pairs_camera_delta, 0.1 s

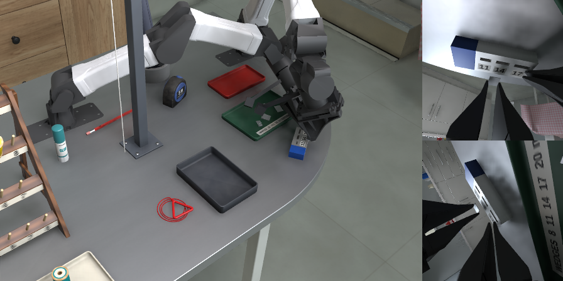R 227 -40 1311, 51 84 -17, -25 33 91, 4. L 242 -13 1268, 43 76 49, 29 -63 71, 14. Camera 866, 4 -74 -67

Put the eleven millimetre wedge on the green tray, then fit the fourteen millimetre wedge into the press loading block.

R: rotation rx=+0.1 ry=-0.1 rz=+0.0 grip=+1 | L: position x=+0 y=+5 z=+4 rotation rx=+0.4 ry=+0.0 rz=+0.0 grip=-1
